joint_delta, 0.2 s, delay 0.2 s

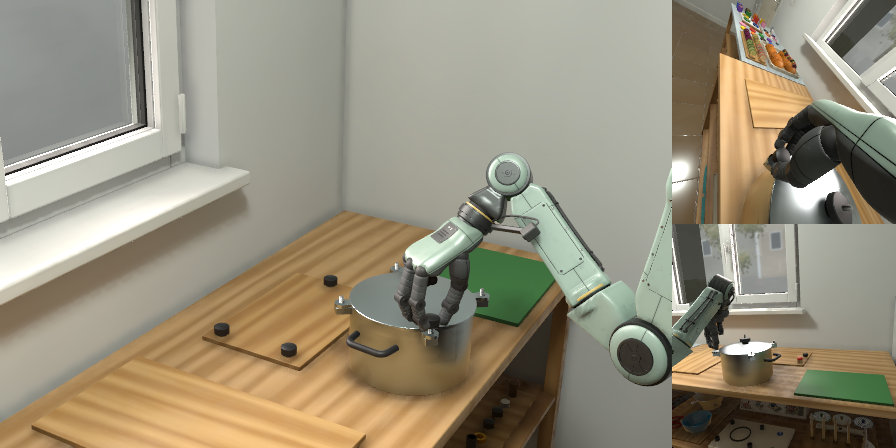R joints -1 2 129 39 -108 -47, 447 139 946, 2 5 -100, 37 93 6, 21, tips 19 34 149, 31 74 150, 8 74 150, -13 51 67. Torso joints 665. Base. Camera -448 1210 1662, 67 -64 -37, -68 -73 2

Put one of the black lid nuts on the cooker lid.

R504497503502498498485t502510497i499494498m500497498r500500500 B500500500
